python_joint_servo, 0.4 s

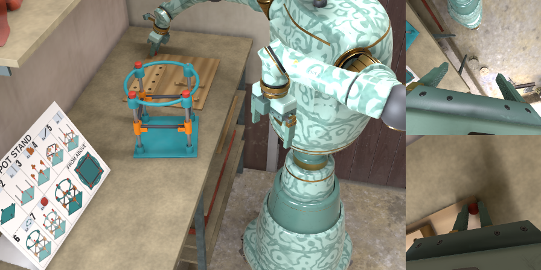R joints 64 74 -116 38 -53 37 -14, 328 -779 24, 24 -24 -94, -73 -68 -1, 23. L joints 147 60 -119 131 154 -107 111, 312 253 379, 0 0 -100, -23 97 0, 110. Torso joints 417. Base. Camera 806 1109 1228, -26 -71 -66, -93 37 -4
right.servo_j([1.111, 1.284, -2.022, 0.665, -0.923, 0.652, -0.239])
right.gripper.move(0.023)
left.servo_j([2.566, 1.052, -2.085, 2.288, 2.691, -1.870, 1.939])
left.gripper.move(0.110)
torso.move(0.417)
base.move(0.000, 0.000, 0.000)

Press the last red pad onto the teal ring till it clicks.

right.servo_j([1.202, 1.327, -2.067, 0.744, -1.025, 0.660, -0.144])
right.gripper.move(0.000)
left.servo_j([2.567, 1.054, -2.085, 2.289, 2.692, -1.872, 1.940])
base.move(0.000, 0.000, 0.001)
